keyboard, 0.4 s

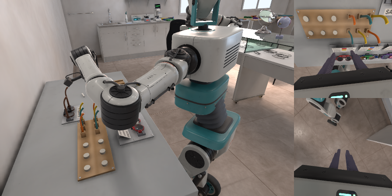R 282 316 1245, 0 100 -1, -92 1 40, 22. L -165 407 625, 24 96 13, -45 -1 89, 63. Base. Camera 534, -2 48 88, 100 3 0

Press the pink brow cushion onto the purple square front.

L> a42 f15 s83 k2 q5 j4
